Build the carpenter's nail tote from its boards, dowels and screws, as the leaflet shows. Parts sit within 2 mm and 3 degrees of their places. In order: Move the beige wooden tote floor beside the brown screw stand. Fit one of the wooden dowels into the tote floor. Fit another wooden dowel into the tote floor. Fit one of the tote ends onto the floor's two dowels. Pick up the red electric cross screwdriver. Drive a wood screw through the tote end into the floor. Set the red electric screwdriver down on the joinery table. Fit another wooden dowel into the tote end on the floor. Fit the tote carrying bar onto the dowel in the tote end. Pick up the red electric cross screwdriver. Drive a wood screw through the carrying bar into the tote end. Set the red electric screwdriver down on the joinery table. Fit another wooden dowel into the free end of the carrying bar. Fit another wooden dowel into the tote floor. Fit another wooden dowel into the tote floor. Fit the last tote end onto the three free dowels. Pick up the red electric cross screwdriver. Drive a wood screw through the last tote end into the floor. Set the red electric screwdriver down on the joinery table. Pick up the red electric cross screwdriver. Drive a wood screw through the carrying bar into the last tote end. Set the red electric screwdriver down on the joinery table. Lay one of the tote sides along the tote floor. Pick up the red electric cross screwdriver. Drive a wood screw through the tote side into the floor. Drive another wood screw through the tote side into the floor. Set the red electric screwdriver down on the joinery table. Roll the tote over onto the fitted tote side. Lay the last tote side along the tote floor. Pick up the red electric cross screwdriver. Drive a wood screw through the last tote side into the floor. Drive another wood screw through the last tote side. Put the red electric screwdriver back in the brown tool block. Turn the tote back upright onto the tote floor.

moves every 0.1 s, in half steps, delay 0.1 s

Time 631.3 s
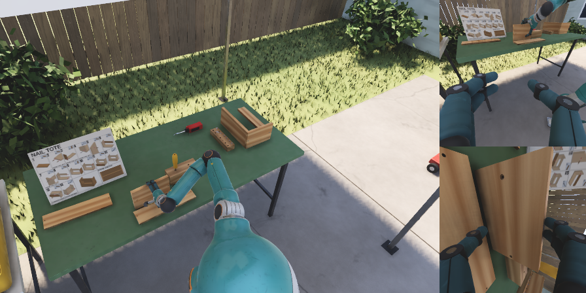C542 R425808495453554570471416546095t500446646i512558646m488558646e500753506 L409811323494527596600504505050t500534646i512467646m488467646e481786241

Rt500503500i500493501m500492501
hold
R500502500
R503492496493498493500
R503484494486498485500
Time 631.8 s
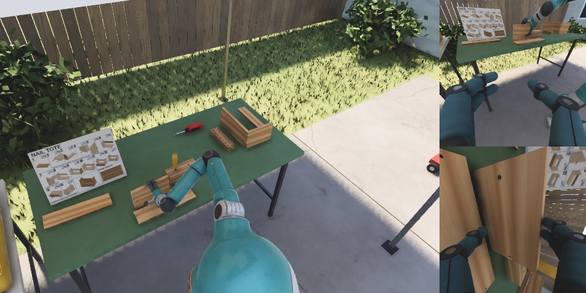C542 R426807494454556569470417547090t500448646i512555647m488555647e501751506 L408811323494527596600504505050t500534646i512467646m488467646e481786241

R498486502482500485500t500501500
R494492511478500484500i500497500
R492496513473500481500t500502500i500497500m500497500
R492500513469500480500t500502500i500496500m500496500
R494504511467500480500t500502500
